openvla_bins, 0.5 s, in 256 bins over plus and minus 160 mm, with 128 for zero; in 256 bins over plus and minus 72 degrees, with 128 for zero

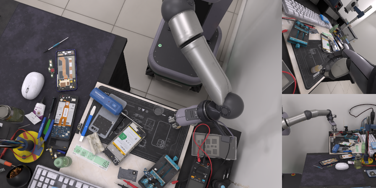R 133 97 813, -3 26 96, -100 7 -6, 27, tips 13 20 104, 20 59 105, 5 60 105, -8 34 55. Camera 912, -1 -24 -97

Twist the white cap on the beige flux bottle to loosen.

128 128 129 129 129 129 94 127 122 129 128 132 128 128 131 128 128 128 130
